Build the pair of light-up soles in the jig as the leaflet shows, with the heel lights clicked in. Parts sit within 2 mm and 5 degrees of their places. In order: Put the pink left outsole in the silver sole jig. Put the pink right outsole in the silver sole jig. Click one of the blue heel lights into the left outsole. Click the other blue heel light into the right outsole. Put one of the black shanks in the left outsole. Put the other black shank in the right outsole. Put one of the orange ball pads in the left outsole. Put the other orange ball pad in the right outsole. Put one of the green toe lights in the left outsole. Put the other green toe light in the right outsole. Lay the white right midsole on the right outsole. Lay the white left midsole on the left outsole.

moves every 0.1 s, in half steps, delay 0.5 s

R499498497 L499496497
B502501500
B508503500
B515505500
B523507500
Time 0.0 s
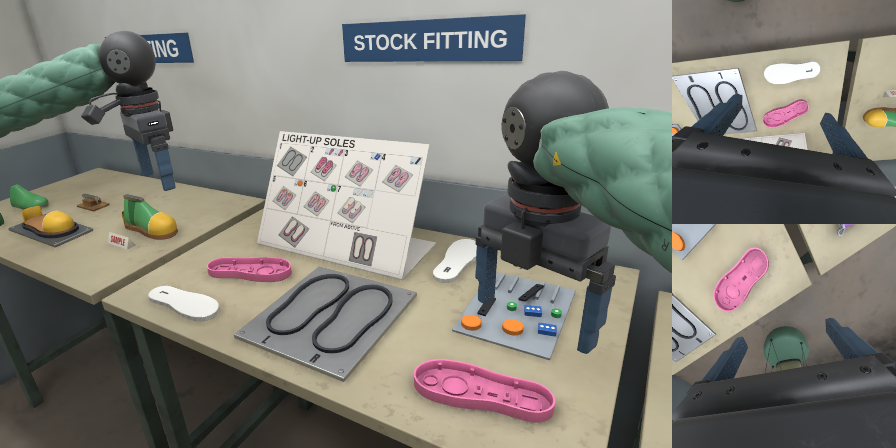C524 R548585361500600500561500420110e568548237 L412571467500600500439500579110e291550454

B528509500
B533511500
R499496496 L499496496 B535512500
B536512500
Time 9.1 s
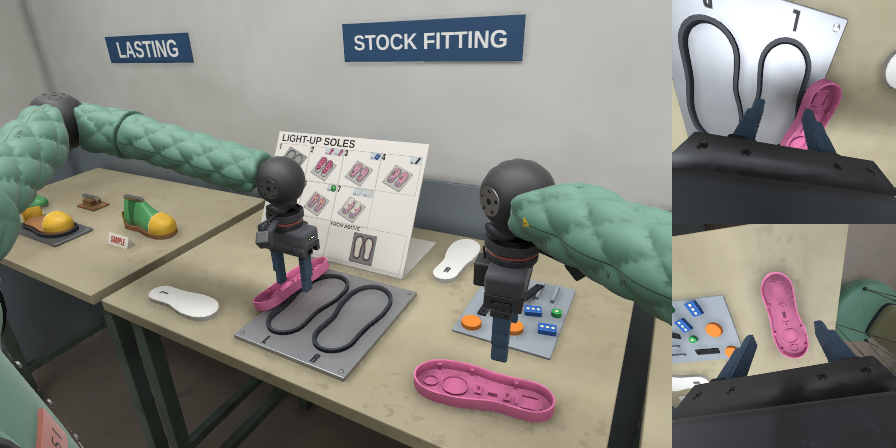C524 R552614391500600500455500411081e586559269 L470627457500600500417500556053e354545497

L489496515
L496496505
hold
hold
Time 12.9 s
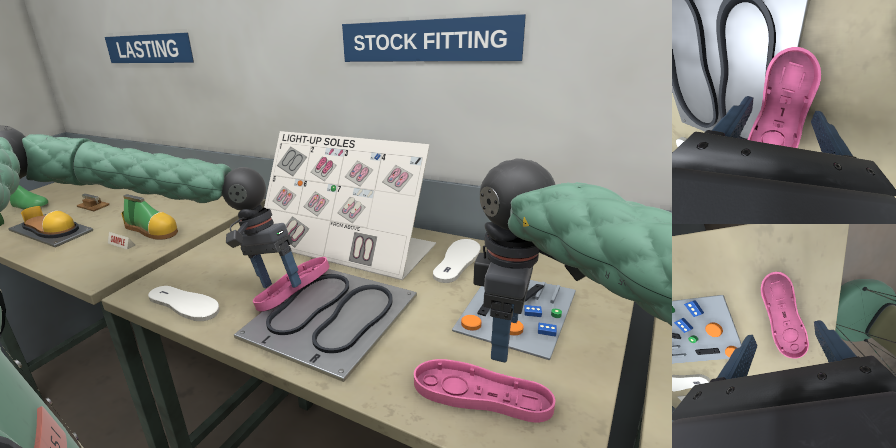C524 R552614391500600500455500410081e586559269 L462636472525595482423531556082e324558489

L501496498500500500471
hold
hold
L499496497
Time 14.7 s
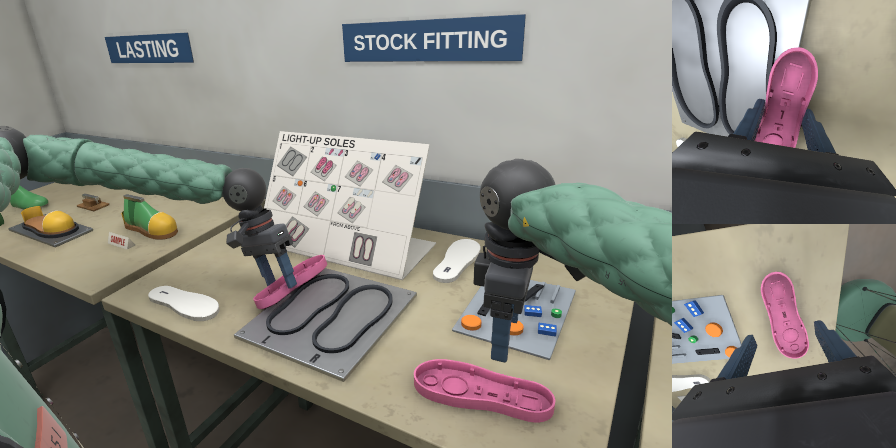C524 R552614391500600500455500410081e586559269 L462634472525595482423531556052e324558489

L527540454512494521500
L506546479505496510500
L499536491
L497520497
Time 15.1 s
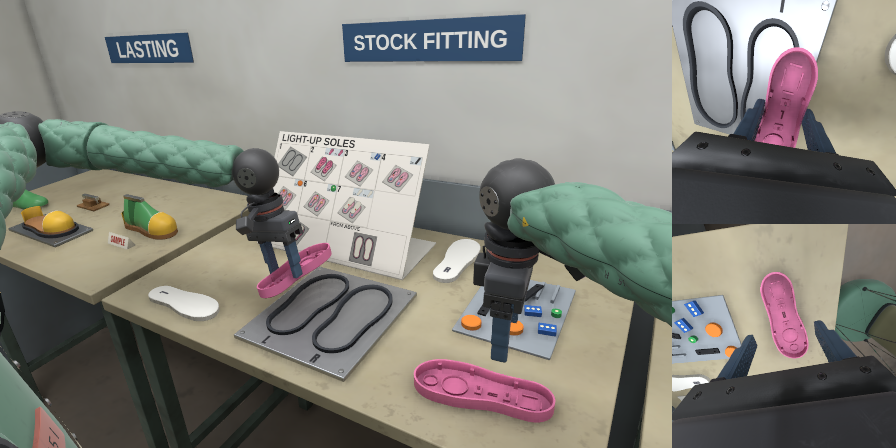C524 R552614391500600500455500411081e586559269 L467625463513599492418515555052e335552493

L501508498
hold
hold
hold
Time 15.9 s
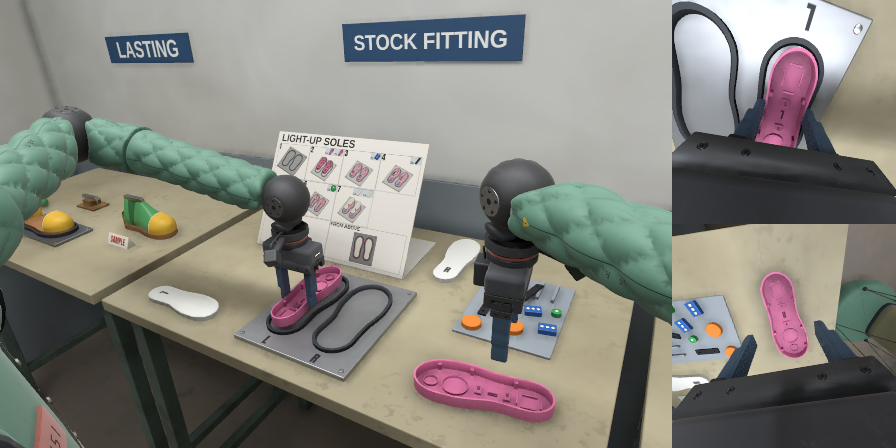C524 R552614391500600500455500411081e586559269 L472635456500600500414500552052e356552498

hold
hold
hold
L499498496500502500500
L499502496500504500500
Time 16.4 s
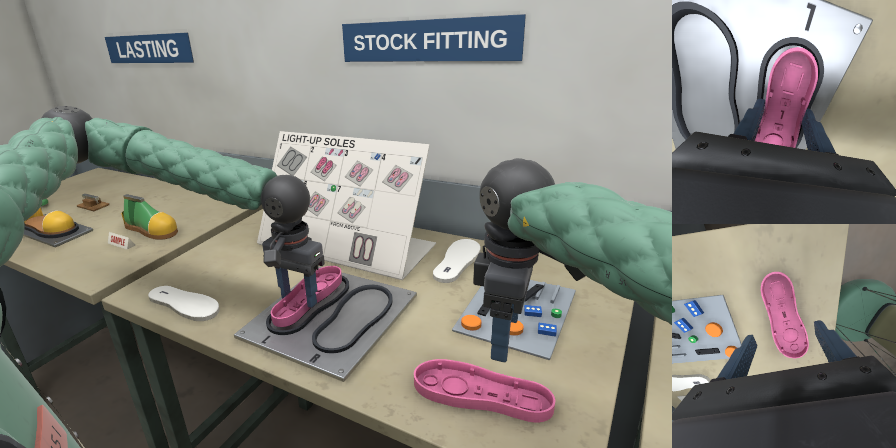C524 R552614391500600500455500410081e586559269 L472635456500600500414500552052e356552498

L499508496
L501512498
L501510498
hold
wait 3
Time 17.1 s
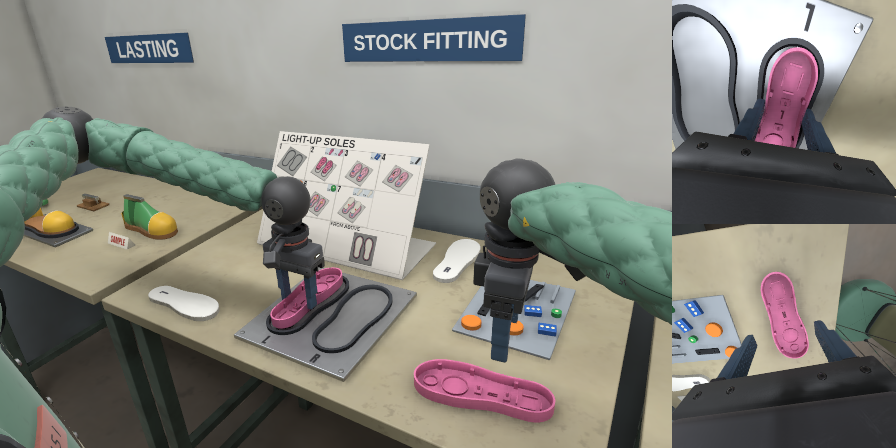C524 R552614391500600500455500410081e586559269 L472636455500600500415500553052e356553498

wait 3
L499500497502500501525
hold
L499500497500500500500
hold
hold
L499496496
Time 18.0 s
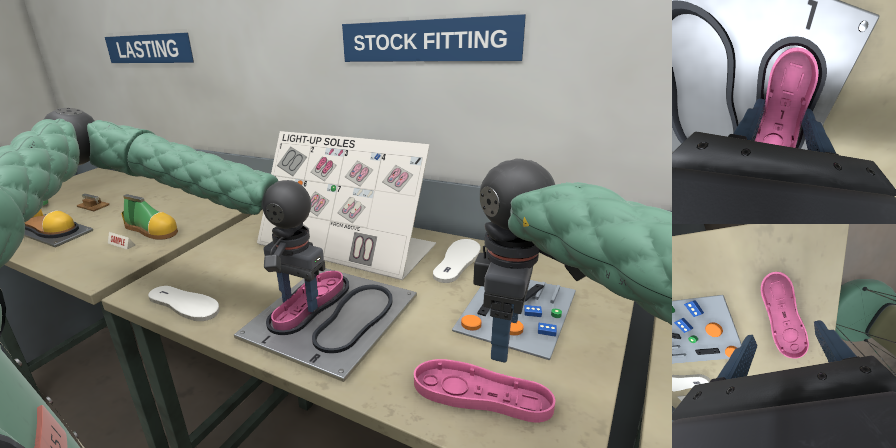C524 R552614391500600500455500410081e586559269 L472638456500600500415500553052e357553498

hold
hold
hold
R499522497 L499470497
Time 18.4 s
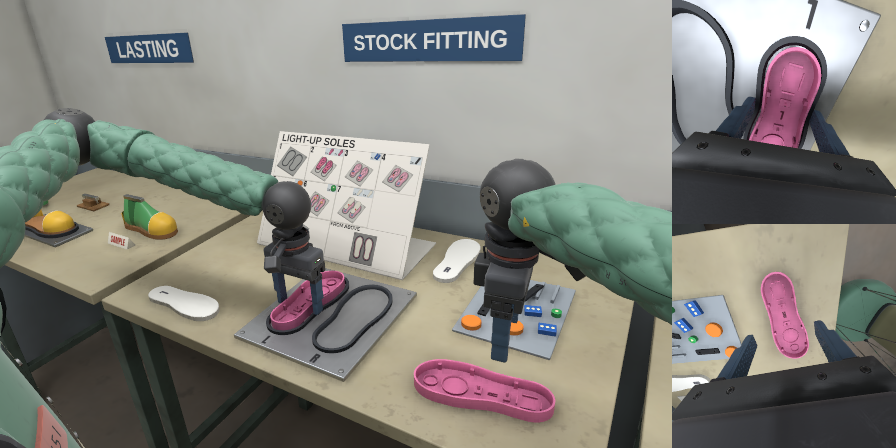C524 R552614391500600500455500410081e586559269 L472638456500600500415500553077e357554498

R499546497 L496442499500502500494e496480499
R499566497 L482422503500512500500e476474495
R499566497 L462420509500524500500
R499552497 L430444518500542500500
R499536497 L402466524500558500500
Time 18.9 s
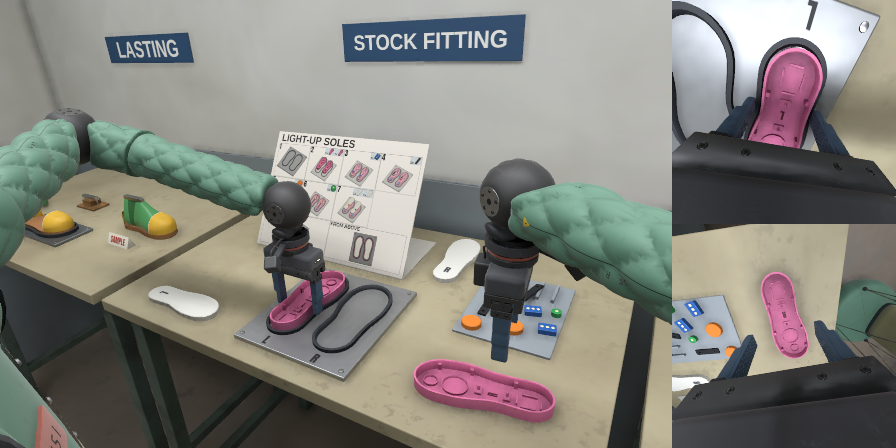C524 R552614391500600500455500410081e586559269 L472638455500600500415500553077e357554498

R499516497 L391486527500566500500
R499504497 L391488527500568500500
L391490529501568503500
L393488528501568503500
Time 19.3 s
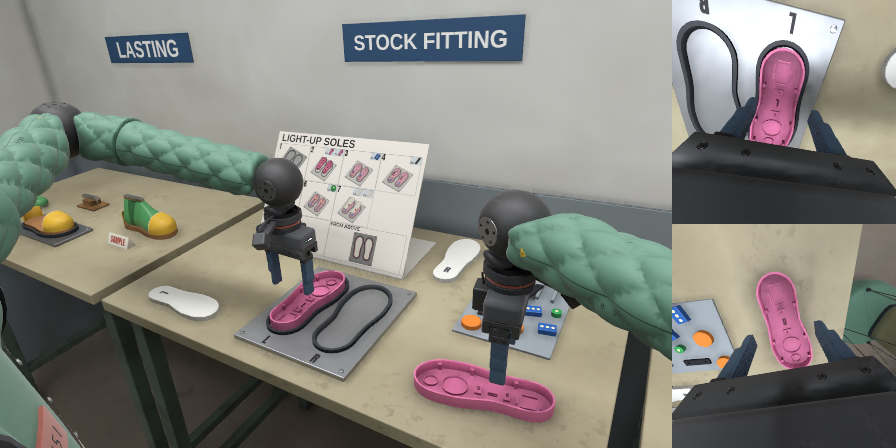C524 R552626391500600500455500410081e586564270 L468626456500600500420500560071e350550497

L391490529501568503500
L389490528500570500500
L391490529500568500500e396544422
L394488526500566500500
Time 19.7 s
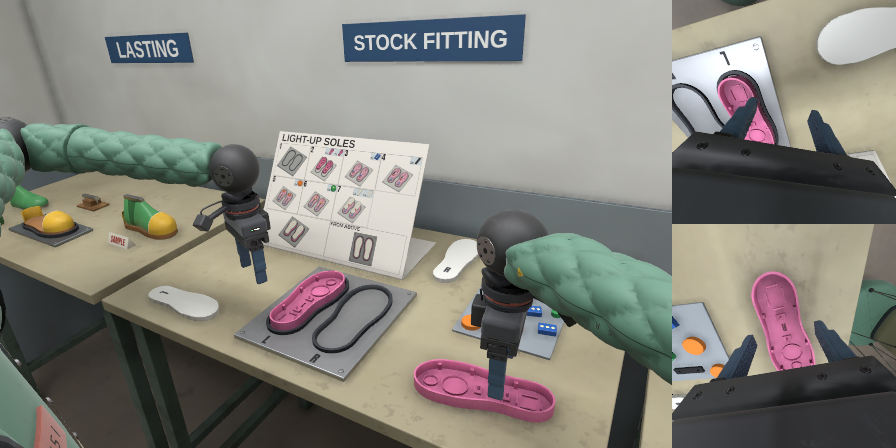C524 R552631391500600500455500410081e586567270 L447621462501600500453501589071e324555489

L409490522502558501500
L425492519501548503500
L446494513501536503500
R501500498 L466494508499522502500
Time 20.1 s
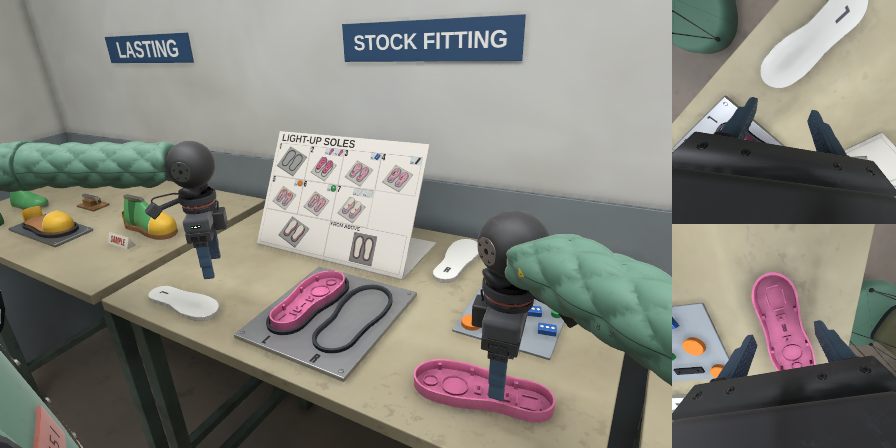C524 R552631391500600500455500411081e586567269 L426619469500600500499500600071e299562475

L480496504500512500500
L489496501500506500500
hold
hold
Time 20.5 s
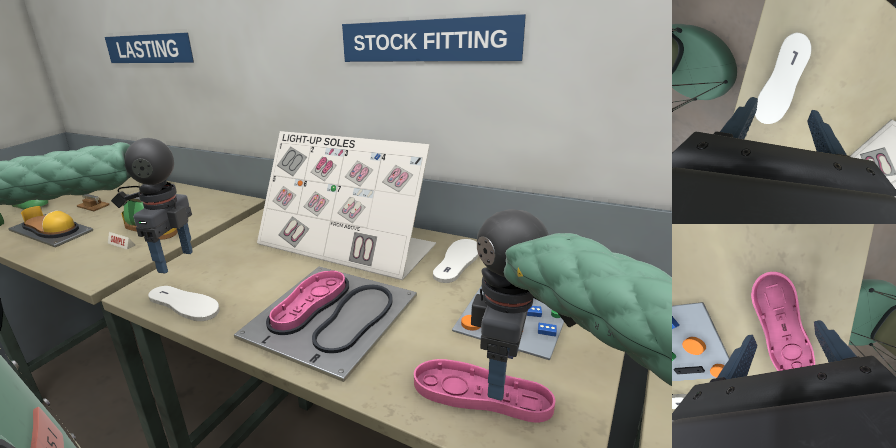C524 R552631391500600500455500411081e586568269 L406618474501600500540499592071e281571459

hold
hold
hold
R499498497
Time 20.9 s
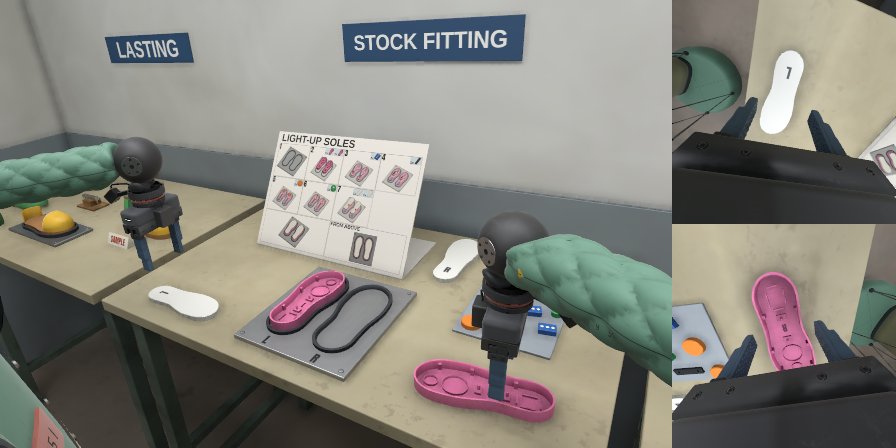C524 R552632391500600500455500410081e586568270 L401618476500600500550500587071e277572455

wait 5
R501518498
R500536500
R501542498
R501532498
R499520497
R499508497
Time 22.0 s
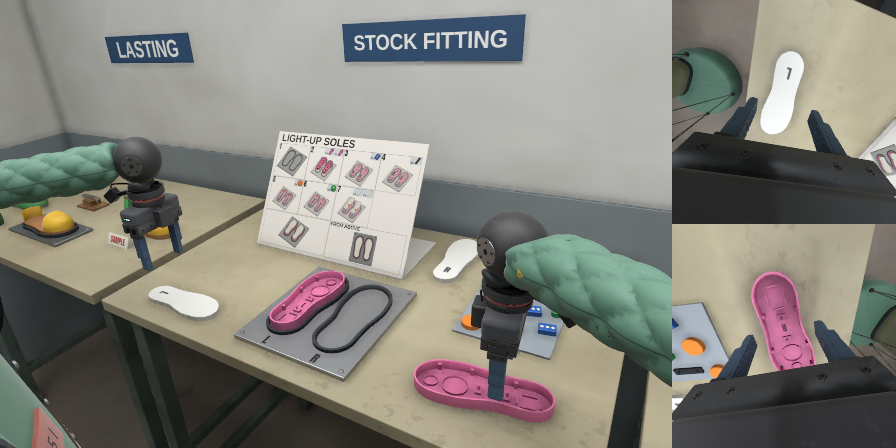C524 R552632391500600500455500410081e586568270 L401618476500600500550500587071e277572455

hold
hold
R501498498500500500470
hold
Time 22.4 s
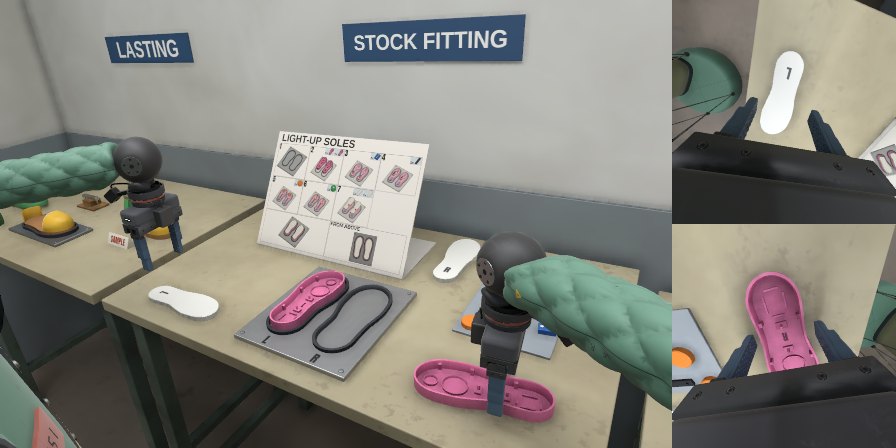C524 R552640392500600500455500410081e586572270 L401618476500600500550500587071e277572455

hold
hold
hold
hold
hold
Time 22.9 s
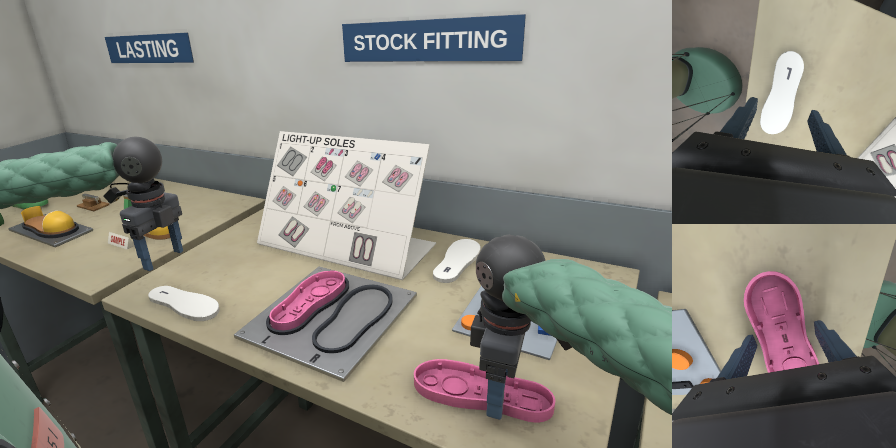C524 R552641392500600500455500410081e586572270 L401618476500600500550500587071e277572455

hold
R499472497
R499448497e501470509
R493428502500506500500e502462513
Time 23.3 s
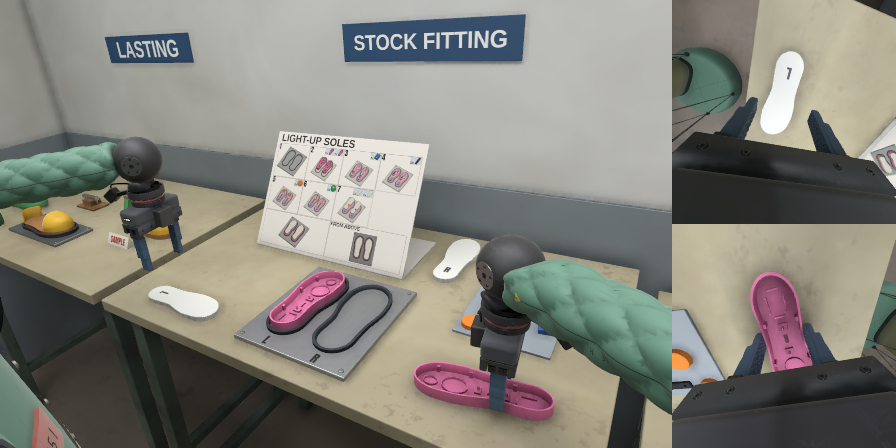C524 R552640392500600500455500410052e586572270 L401618476500600500550500587071e277572455

R482428511500514500500
R461444530500532500500
R442464547500548500500
R428486557500560500500
R422492564500566500500
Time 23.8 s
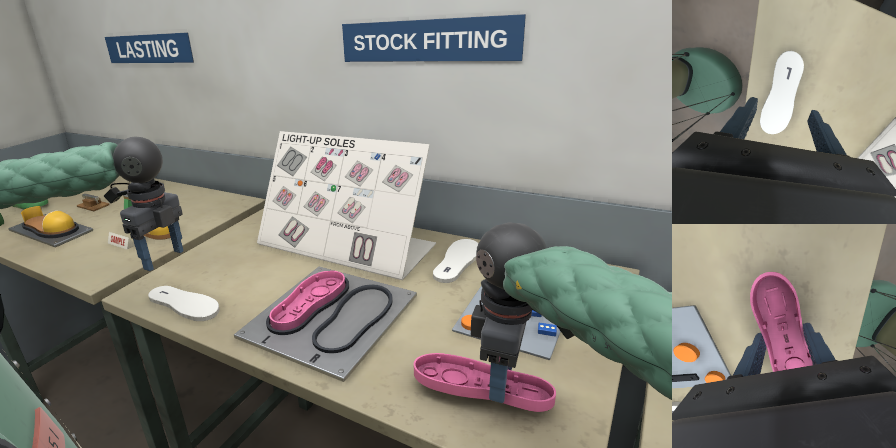C524 R552634392500600500455500411052e586570270 L401618476500600500550500587071e277572455

R422496562500566500500
R420496563502568501500
R420496561502568501500
R418496563502568501500e471504602
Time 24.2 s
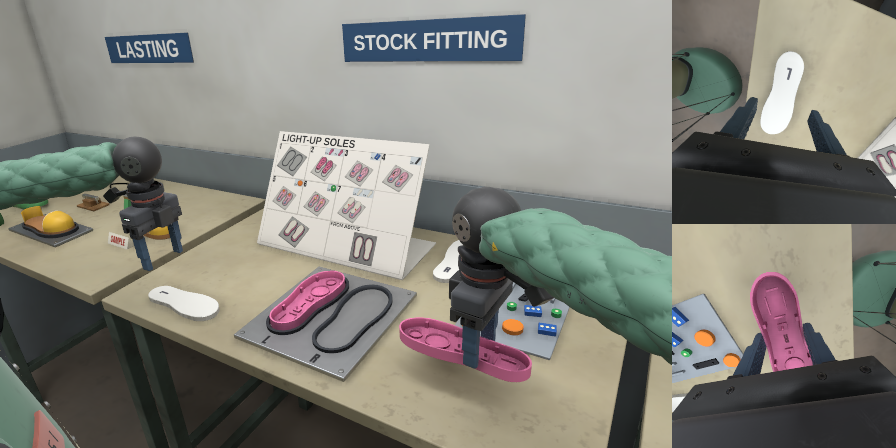C524 R543625399500600500434500425052e586565278 L401618476500600500550500587071e277573455

R420498563500568500500e471502600 Le508498507
R422496562500568500500
R422500562502568501500
R422492564502568501500
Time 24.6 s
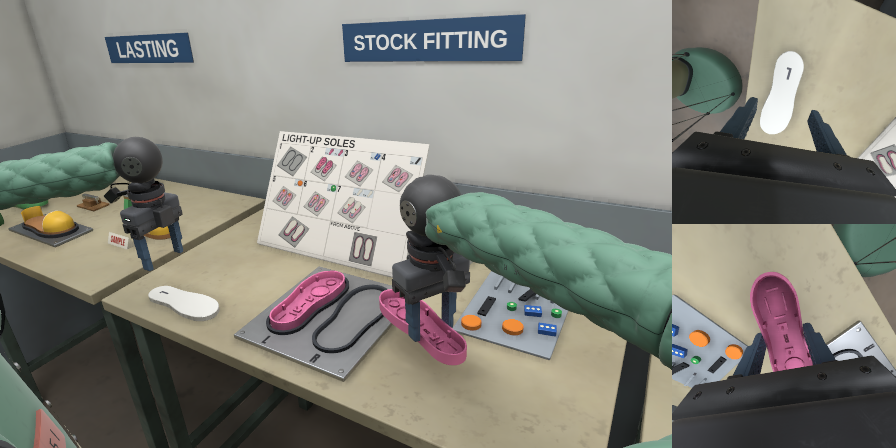C524 R527625413500600500407500464052e583566297 L401618476500600500550500587071e277573455

R426500557502562501500
R437504549500554500500
R454520534500540500500
R473540521502524501500
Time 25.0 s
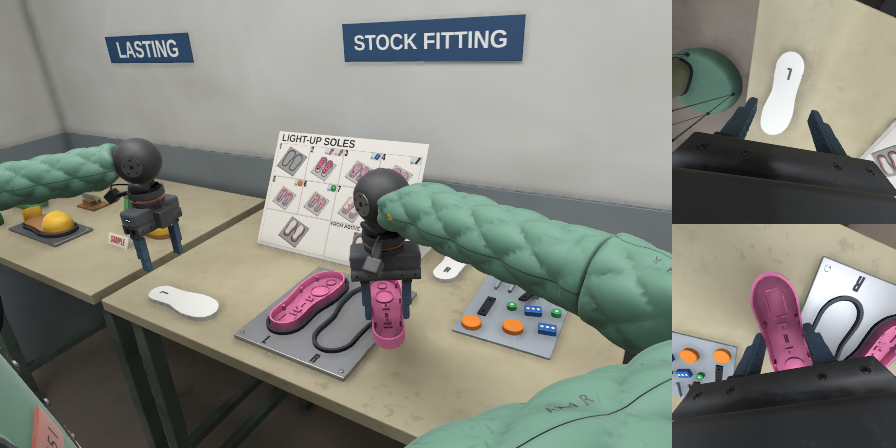C524 R511625426500600499401500511052e578567316 L401618476500600500550500587071e277573455

R489546507502510501500
R497536501
R499518497
hold
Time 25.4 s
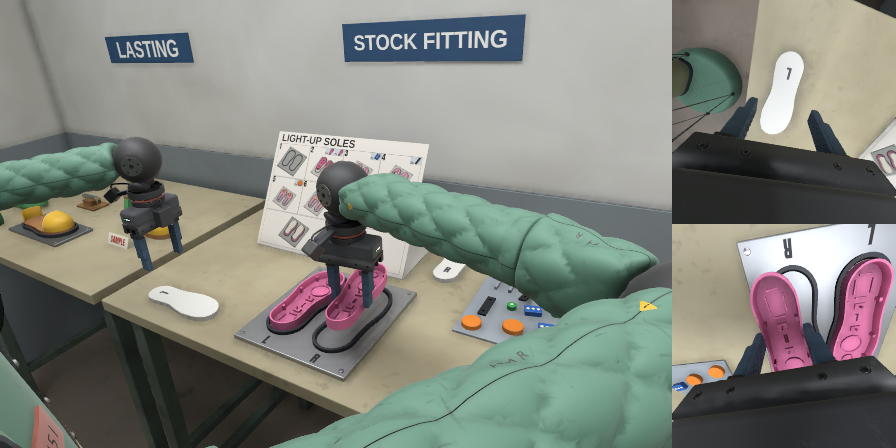C524 R497626438500600500414500550052e570568332 L401618476500600500550500587071e277573455

hold
hold
hold
hold
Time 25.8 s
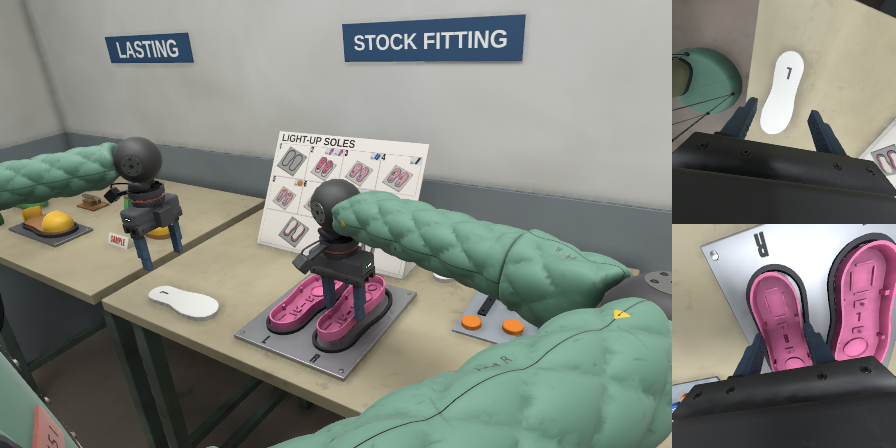C524 R495634440500600500418499557052e568573336 L401618476500600500550500587071e277573455

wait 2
R501502498
R503506499
R503512499
R501514498
R501510498
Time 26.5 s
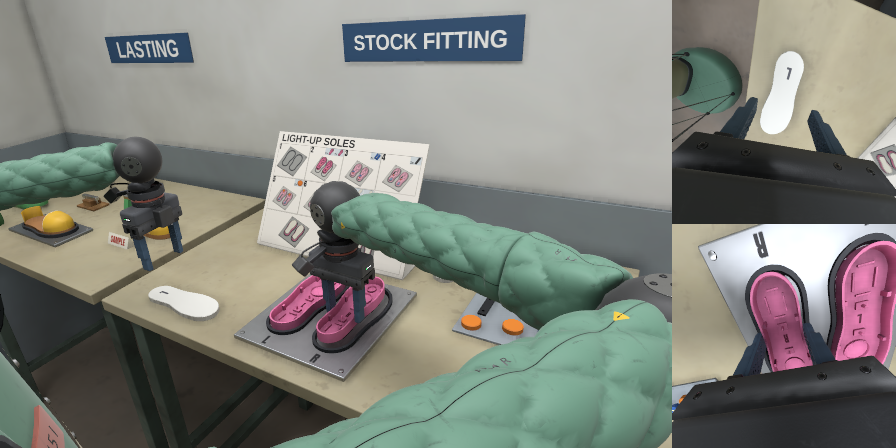C524 R495635440500600500417499556052e567574336 L401618476500600500550500587071e277573455

R501502498501502498500
hold
R499498497500500500500
hold
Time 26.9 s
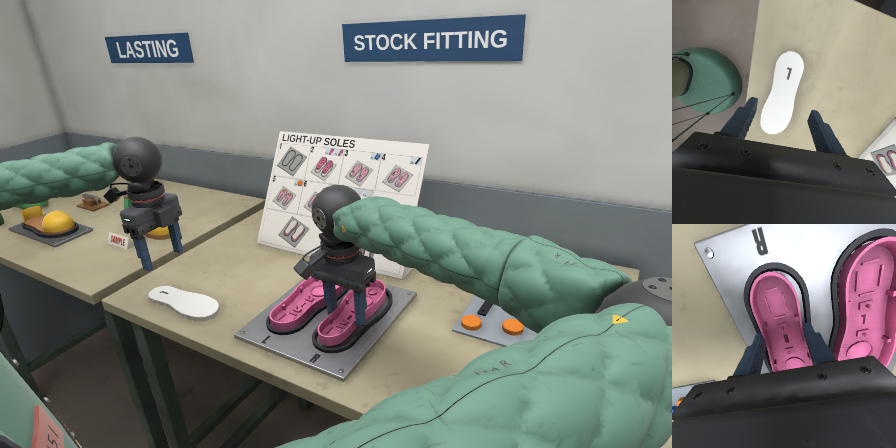C524 R495637440500600500417499556052e567575336 L401618476500600500550500587071e277573455

hold
hold
hold
hold
R499498496500500500525
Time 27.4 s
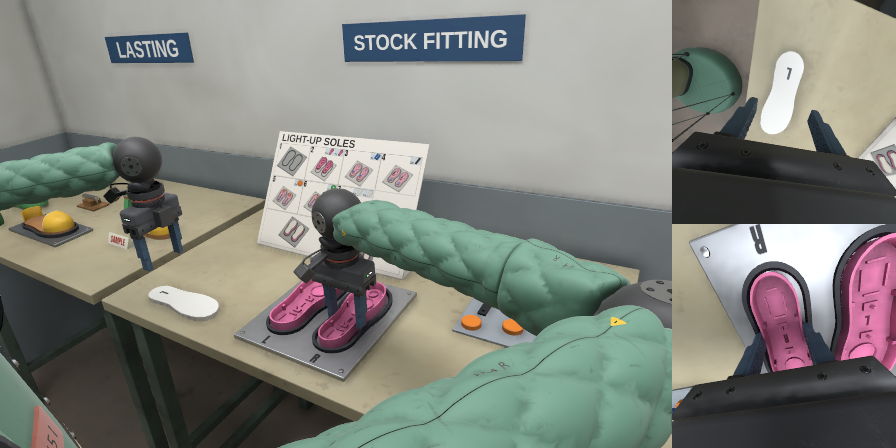C524 R495638440500600500418500557052e567575336 L401618476500600500550500587071e277573455

hold
hold
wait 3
R501470498
R506442500500502500460
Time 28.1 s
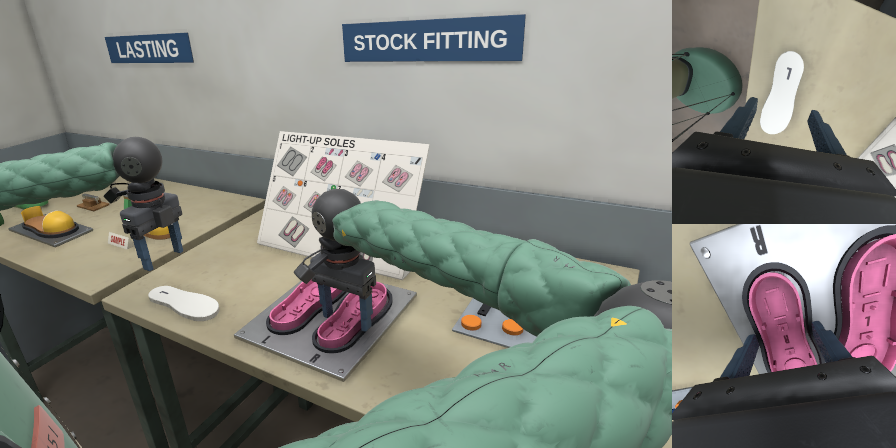C524 R495638440500600500418500557077e567575336 L401618476500600500550500587071e277573455

R530426499500512500460
R559436497500526500460
R597456499500542500460
R621484500500552500480
R636496500500556500500
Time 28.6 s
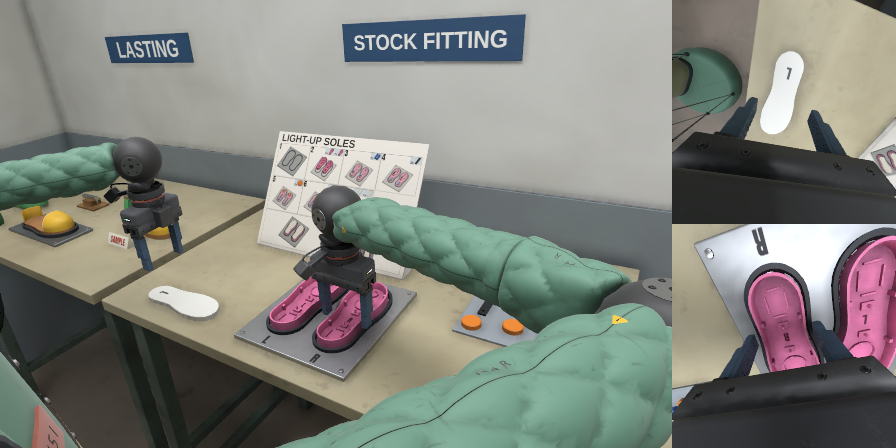C524 R495637440500600500418500557077e567575336 L401618476500600500550500587071e277573455

R638498501500558500500e518500462
R636496500500558500500e517496465
R636496500501558498500 Le506496506
R634498501501556498500e509504478
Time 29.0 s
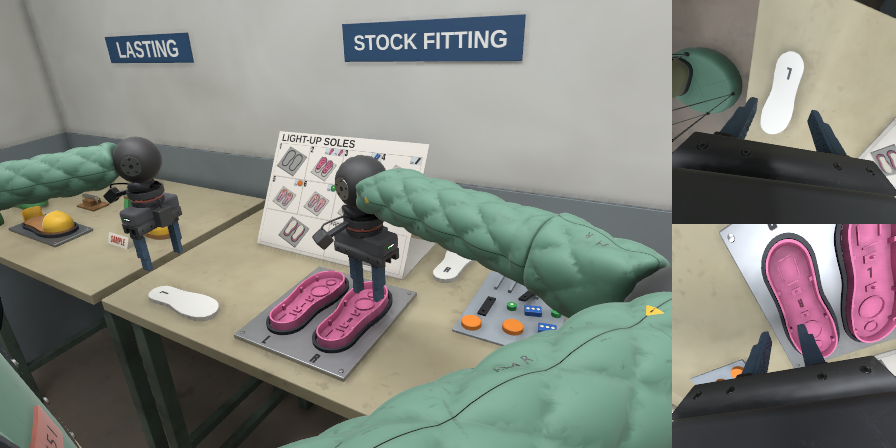C524 R509624440500600500431500573037e571568331 L401618476500600500550500587071e277573455

R631494503501556498500
R632512499500556500500
R625512501501552498500
R607528500501544498500
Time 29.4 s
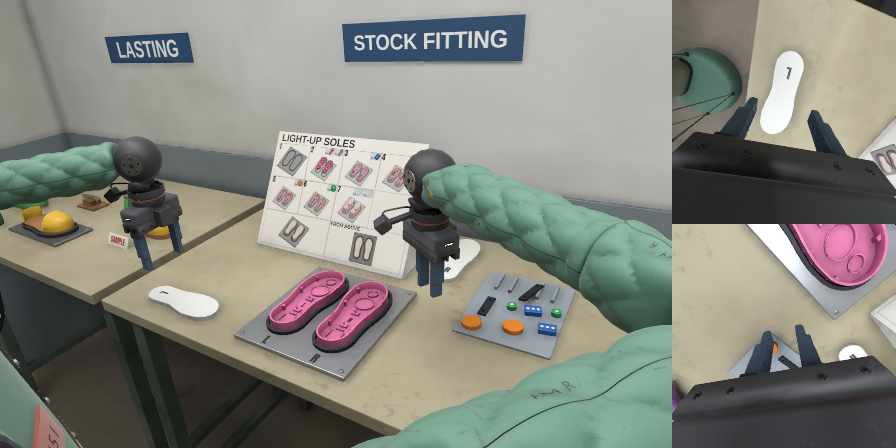C524 R538625441499600500466500594032e576567321 L401618476500600500550500587071e277573455

R586538499501536498500
R557536499501526498500
R536524499501516498500
R517510499500508500500
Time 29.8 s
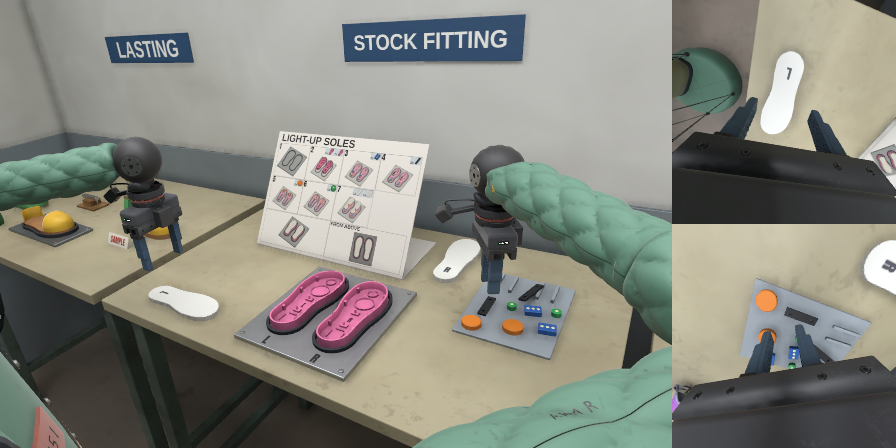C524 R565625441499600500505500600032e578568315 L401618476500600500550500587071e277574455

R507502498
hold
hold
hold
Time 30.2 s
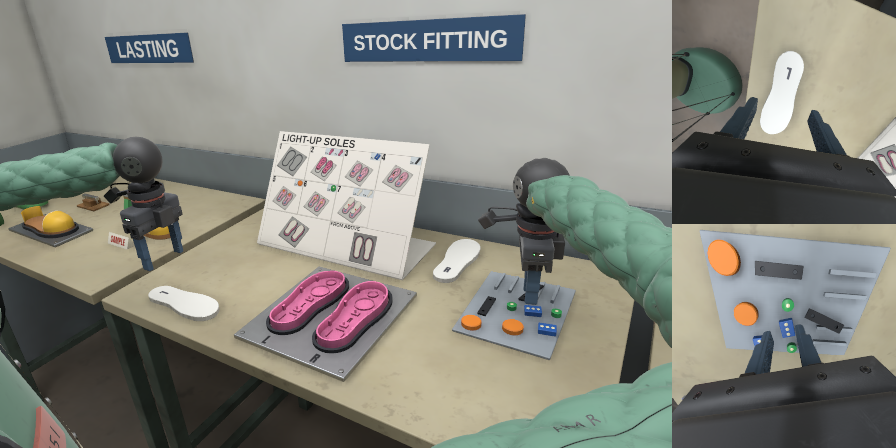C524 R580632441500600500527500596032e578571314 L401618476500600500550500587071e277574455

hold
hold
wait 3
R499510497503498499500
R496524499503496499500
